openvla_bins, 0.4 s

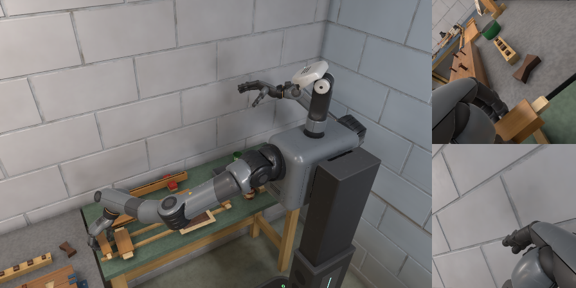R 145 -222 1515, -85 52 -8, -49 -73 48, 96, tips 17 -13 122, 29 106 123, 6 107 125, -18 107 121. L -469 400 1359, 5 86 51, 86 -30 42, 28, tips 17 -23 124, 25 -67 125, 6 -68 125, -14 -68 121. Base. Camera 1180, 0 -82 -58

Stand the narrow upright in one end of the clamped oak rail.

128 128 128 128 128 128 255 128 128 128 128 128 128 128 128 128 128 128 128 132 90 148 142 117 126 34 128 128 128 128 128 128 128 128 128 128 128 128 128 128 128
